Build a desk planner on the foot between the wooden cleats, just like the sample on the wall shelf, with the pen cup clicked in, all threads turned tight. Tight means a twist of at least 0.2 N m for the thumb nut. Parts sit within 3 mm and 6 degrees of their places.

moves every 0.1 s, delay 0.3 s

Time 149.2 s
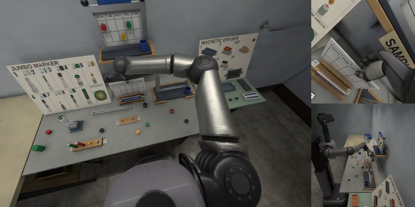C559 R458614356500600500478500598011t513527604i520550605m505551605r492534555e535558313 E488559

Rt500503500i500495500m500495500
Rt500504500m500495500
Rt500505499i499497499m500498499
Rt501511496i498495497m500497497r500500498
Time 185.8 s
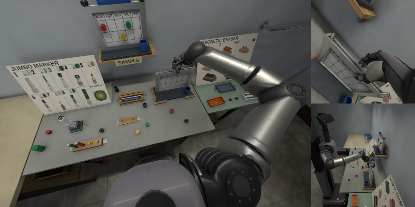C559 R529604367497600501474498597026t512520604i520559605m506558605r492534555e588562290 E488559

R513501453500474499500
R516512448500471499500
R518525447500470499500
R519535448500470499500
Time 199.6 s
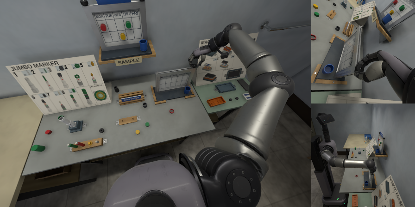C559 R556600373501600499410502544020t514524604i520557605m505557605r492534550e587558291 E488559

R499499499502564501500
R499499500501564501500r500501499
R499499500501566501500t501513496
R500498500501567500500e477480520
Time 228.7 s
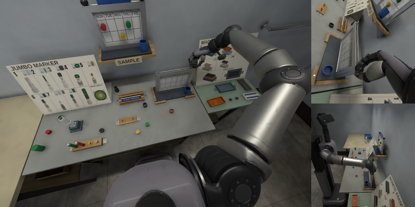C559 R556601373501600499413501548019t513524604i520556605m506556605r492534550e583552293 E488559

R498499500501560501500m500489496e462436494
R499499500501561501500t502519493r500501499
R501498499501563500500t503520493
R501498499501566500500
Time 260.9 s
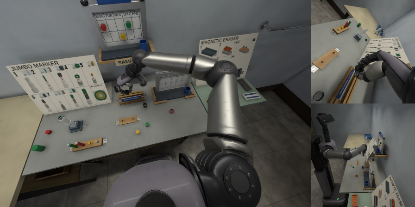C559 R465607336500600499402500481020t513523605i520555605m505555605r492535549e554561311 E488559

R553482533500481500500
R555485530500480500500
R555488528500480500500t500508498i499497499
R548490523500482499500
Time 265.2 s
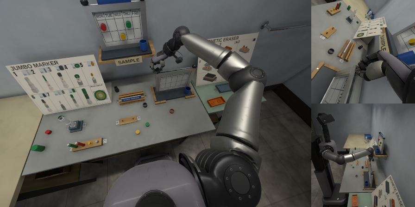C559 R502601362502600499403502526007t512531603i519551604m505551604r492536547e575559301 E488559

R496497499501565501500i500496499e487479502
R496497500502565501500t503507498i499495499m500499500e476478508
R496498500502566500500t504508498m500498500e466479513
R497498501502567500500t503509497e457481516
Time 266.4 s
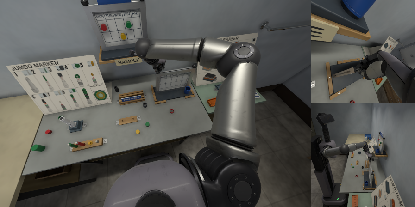C559 R502600361499600499579501561000t508535602i519545604m505544602r492536547e546544308 E488559

R500498498500438500500t502485501i500511501m500513502r500499504
R499499498500435500500i500510501r500498505e554508485
R499499498501435500500t502492501i501506501r500499505
R499499498501435500500i501503500r500499504
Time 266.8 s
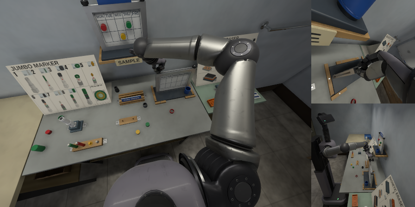C559 R502601361500600499559501581011t510529603i519552604m505552603r492536548e556542305 E488559

R499499499501435500500e540521486
R499498499501436500500i500501500
R500498500501437501500r500500501
R500498501501438501500e511525501
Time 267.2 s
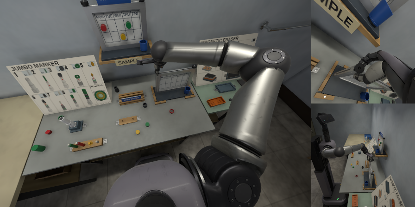C559 R502601361500600499488501599030t512518604i520560605m505561605r492534554e571547300 E488559

R500499501501438501500
R499499501501436501500
R499499500500435501500e477525521
R498498500500434502500
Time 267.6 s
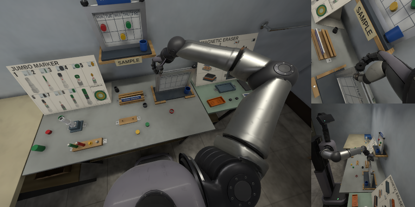C559 R502601361501600499426502567030t512518604i520561605m505561605r492534555e576554299 E488559

R498499499500434502500t500504500i500495500m500495500
R498499499500433502500
R498499498500440501500t500504500i500495500m500495500
R498499498500459501500t500504500i500495500m500495500
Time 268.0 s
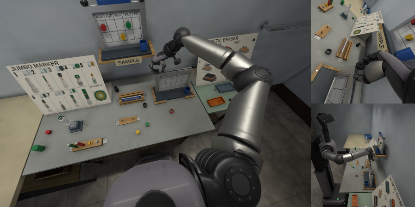C559 R502601361501600499400501500030t512518604i520561605m505560605r492534555e567561306 E488559

Ri500501500m500495500
R500499498501492500500t500503500i500501500m500495500
Rt500503500i500502500m500495500
Rt500504500m500495500
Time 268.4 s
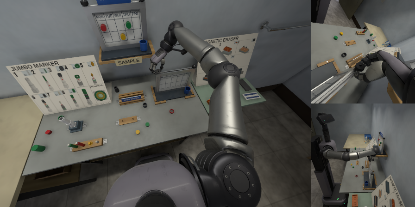C559 R502601361499600499418499442019t513523604i520555605m505554605r492534555e552562312 E488559

Rt500504500m500495500
Rt500504500m500495500
R499499499500510499500t500499500m500495500
R499499499500529499500t500503499i500497499m500499499e532501492
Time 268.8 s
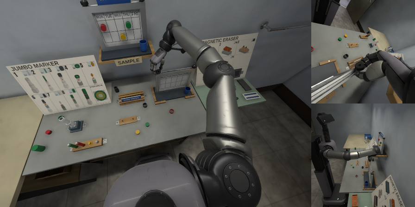C559 R502601361499600500421499439014t513526604i520557605m505548605r492534555e551562312 E488559

R500498499500548500500t501507498i499495499m500499498r500500498
R500498498500559500500t501508498i499495499m500499498
R500498498500564501500t501507498i499496499m500498499r500500497
R498498498500565501500t501507498i500497499m500498499e543485474
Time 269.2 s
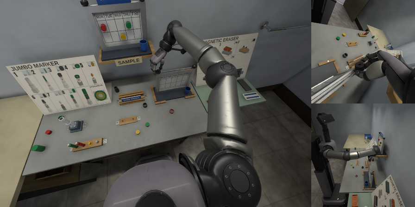C559 R502601361501600500411501454009t513528604i520556605m505543605r492534555e559562310 E488559

R497498498501565502500t501507497i500497499m500498499r500500498
R497498497501564502500t501508497i500497500m500497499r500500498e522479480
R497498497501563502500t501510496i500497499r500500498
R496498498501562502500m500497499r500500498
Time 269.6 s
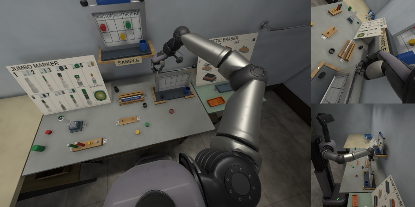C559 R502601361502600499403502525000t513533603i519551604m505542603r492534552e574557301 E488559

R496498499501562501500t502510497i500498500m500497499r500500498e486474500
R496498500501564501500r500500498e476476506
R497498501501565500500r500501498e466478511
R497498502502566500500t503510496i499498499m499496498
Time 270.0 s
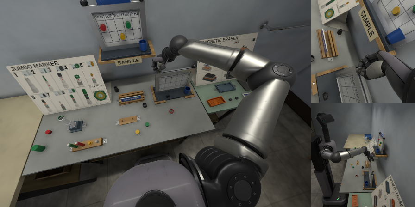C559 R502601361501600499444502583000t511535602i519548603m505540603r492534550e574549298 E488559

R497498502502566499500
R498498502501567498500r499501499e446489516
R499498502501567498500i500499500m500497499
R500498502500567499500t501501499i501504501m501505501r500500502
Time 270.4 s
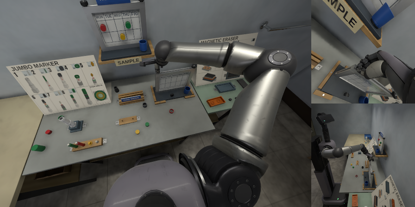C559 R502601361499600499513502599000t512536603i519547603m505539603r492535548e562542302 E488559

R500498501500554499500t500488501i501511502m501514502r500499504e455506511
R500499500500516499500t499482502i501514502m501523503r501497506
R500499500500477499500t499483502m501522503r500498506e518499496
R501499499500450499500t500490501m500514501r500500505
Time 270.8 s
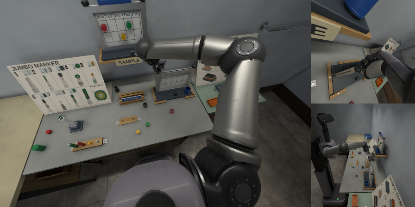C559 R502601361499600500571501570000t513536603i519547603m504538602r491535547e550541306 E488559

R501498498501439499500m500504500e551501487
R500499497501436499500r500501501
R499499498501435500500
R499499498500435500500m500499500e549518485
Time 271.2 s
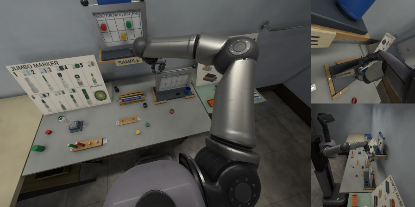C559 R502600361499600499562501579031t513518605i520561605m505563605r492533555e554541304 E488559

R499499499500435500500
R500499499501436500500
R500498500501437501500e524525494
R500498501501438501500
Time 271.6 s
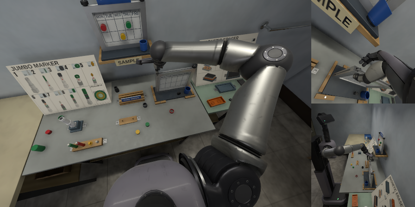C559 R502601361500600499492501600032t513517605i520561605m505562605r492534556e571545300 E488559

R499498501501438501500
R499499501501437501500
R499499500500435501500e480524519
R498499500500434501500
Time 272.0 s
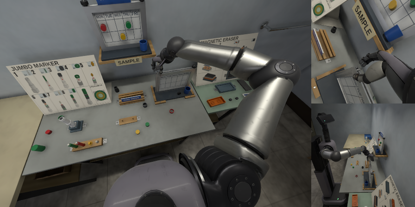C559 R502600361501600499428501569031t513517605i520561605m505561605r492534556e576553299 E488559

R498499499500434501500t500505500i500496500m500496500
R498499499500434502500i500495500m500495500
R498499498500437502500t500505500i500495500m500495500
R498499498500454501500t500505500i500495500m500495500
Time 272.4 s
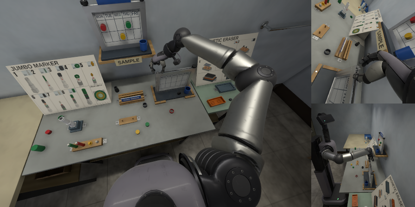C559 R502600361502600499401502513031t513517605i520561605m505561605r492534556e571558304 E488559

Rt500504500i500495500m500495500
Rt500504500i500495500m500495500
Rt500505500i500495500m500495500
Rt500505500i500495500m500495500
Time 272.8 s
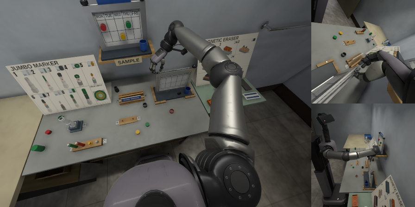C559 R502600361499600499418499443018t513524605i520554605m505555605r492534556e551561311 E488559

R499499499t500505500i500495500m500495500
Rt500505500i500494500m500495500
Rt500505500i500494500m500495500
R499499499500506500500t500503499i500499499m500499499e508504498
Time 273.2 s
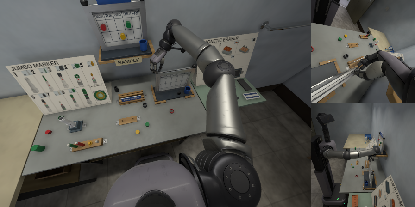C559 R502600361500600500420500439007t513529605i520548606m505549605r492534556e550561312 E488559

R499499499500525500500t500507497i499498498m500499498r500500499
R499499499500544500500t501512495i498497497m500497497r500500497
R500498498501558500500t501515494i498495498m499495498
R498498498501563501500e555491474
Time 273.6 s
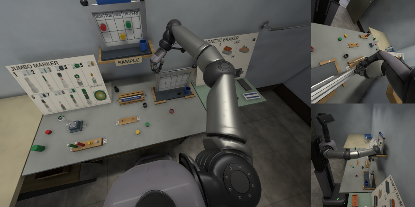C559 R502600361500600500418500442000t513531605i520543605m505544605r492534556e553562311 E488559

R497498498500565501500i499494498r500500498
R496498498500565502500t503512495i499493497m500498499r500500498
R496498499501564502500t503512495r500500498e522477480
R496498499501563502500r500500498e511473484
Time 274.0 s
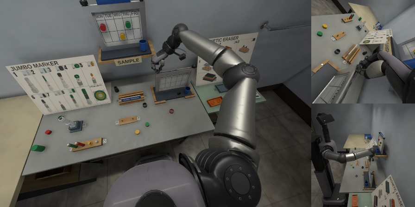C559 R502601361502600500400502503000t512535603i519543605m504540603r492534553e570559304 E488559

R496497499501562502500i499497499r500500498e499473491
R496497500501562501500r500501498e488473498
R496498501501563501500r500501498
R497498501502565500500
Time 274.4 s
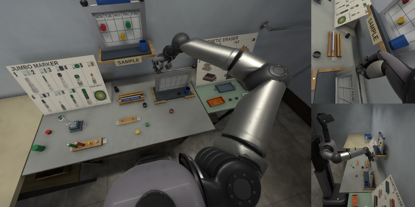C559 R502601361501600499428502569000t511536603i519540603m505540603r492534550e576551298 E488559

R497498502502566500500r500501499
R498497502502566499500r500501499e450483515
R498498503501567499500
R499498503501567499500t503510496
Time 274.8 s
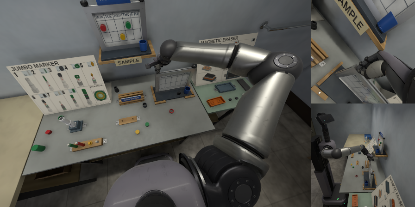C559 R502601361500600498482502598000t511537603i519538603m505541603r492535548e570544299 E488559

R500498502500567498500t503503498i501505501m500503500r500500501e443501515
R500498502500559498500t503491501i502513502m501513502r500498505
R500499501500525498500t503482502i502521503m501514502r500498507
R501499500500485499500t502481502i501517502m501517502r500499505e511499497
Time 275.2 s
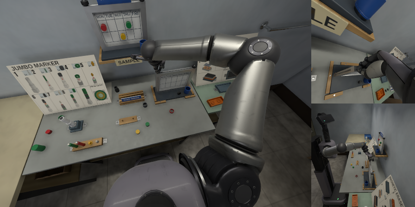C559 R502601361498600499562501579000t510537603i518538603m505541603r492536547e550539305 E488559

R501499498500454499500t500488501i500512501m500511501r500500504
R500498497500440500500m500506500e551501488
R499498498501436500500
R499499498501435500500
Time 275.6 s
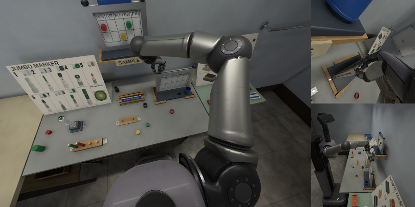C559 R502601361500600500581501559021t513522604i520556605m506555605r492534553e545540306 E488559

R499499499501435500500e550516485
R500499498501435500500
R500499499501435500500
R500499500501437500500e527526494
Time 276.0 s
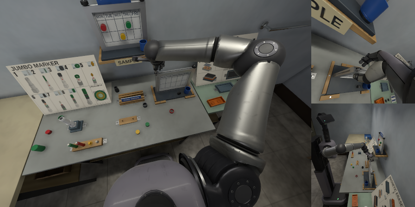C559 R502601361500600499515501599032t513517604i520561606m506561605r492534555e566542300 E488559

R499499501501438501500
R499499501500438501500
R500499501500437501500
R499499501501435501500e483526518
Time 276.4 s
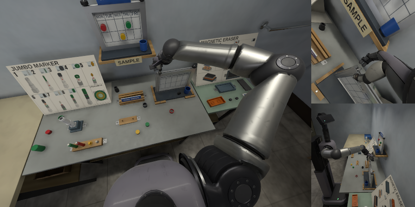C559 R502601361501600499451501587032t513517604i520561606m506561605r492534555e574547298 E488559

R498499500501434501500
R498499499501434502500t500503500i500496499m500498500
R498499499500434502500t500505500i500493499m500495500
R498499498500435501500t500505500i500494500
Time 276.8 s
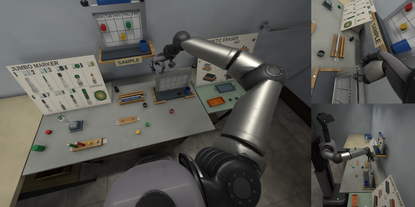C559 R502601361502600499403502526032t513517604i520561606m506561605r492534555e571558303 E488559

R498499498500450501500t500505500i500496500m500495500
Rt500504500i500496500m500495500
R499499498500488500500t500504500i500495500m500495500
R500498498t500504500i500495500m500495500
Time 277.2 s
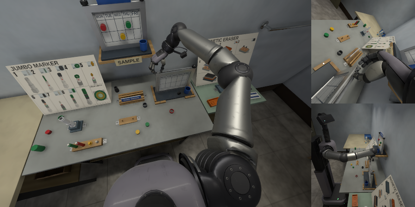C559 R502601361500600500411500454022t513522604i520555605m506557605r492534555e554561311 E488559

Rt500504500i500495500m500495500
R499499499t500504500i500495500m500495500
Rt500504500i500495500m500495500
Rt500505500i500495500m500495500
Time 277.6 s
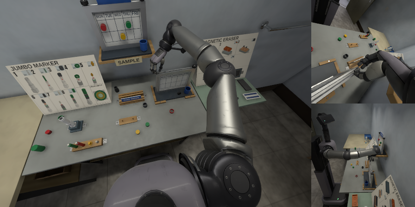C559 R502600361499600500421499439013t513526604i520551605m506552605r492534555e551561312 E488559

Rt500505500i500495500m500495500
R499499499500510500500t500503499i499499499m500499499e513503497
R499499499500529499500t500507497i498498498m499499498r500500499
R499499499501548499500t501512495i498495497m499497497r500500497
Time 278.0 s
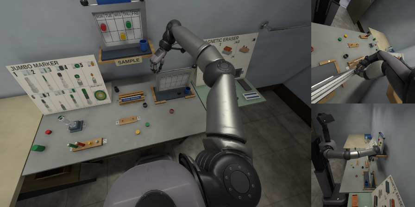C559 R502600361500600500421499439002t513530605i521544606m506545605r492534555e550561312 E488559

R500499498501559500500i499496497e559492476
R499498498501564501500t501509497i499497498
R498498499500565502500t502509496i499497497r500500498e543486474
R496498499500564502500t503510496i499497498m500499500r500500498
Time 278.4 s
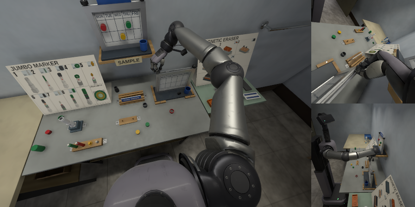C559 R502601361502600500405502470000t512533604i519541605m505542603r492534554e564560308 E488559

R496497499501562503500t503510496m500498499r500500498
R496497499501561502500t503510496i499497499r500500498e504463484
R496497500501560502500i499497499r500500498e493461489
R496497500501560501500r500501498e482462495
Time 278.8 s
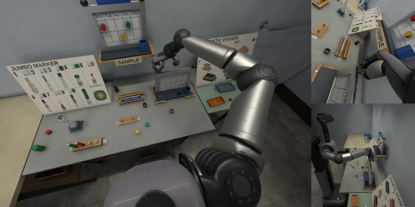C559 R503601361502600500406502534000t511536603i519540604m505541602r492534551e574556301 E488559

R497497500501561501500m500498499r500501498e472467501
R497497501501564500500
R498498502501565500500t504510496r500501499
R498498502501566499500r500501499e448482513
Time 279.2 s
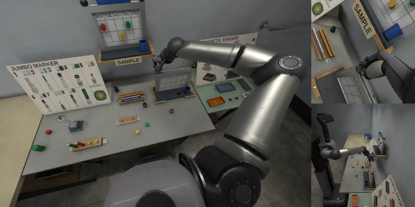C559 R502601361500600499449501586000t510536603i518539603m505541602r492534549e573544297 E488559

R499498502501567499500
R499498502501567498500
R500498502501567498500t503503499i501505502m500503501r500499502e443504514
R500498502501560498500t503491501i502511502m501512502r500498505
